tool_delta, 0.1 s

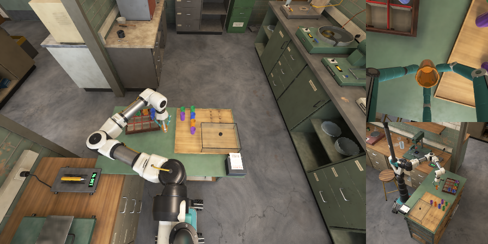R -134 927 530, 1 100 -1, 97 -1 -24, 37, tips 0 -24 198, 22 13 199, -22 13 199. Base. Head -88 58. Camera 1079, 0 85 52, 100 0 0

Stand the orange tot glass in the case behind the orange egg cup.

R532431498501501500485t500513497i479491493m522487492 B500500500 E500500
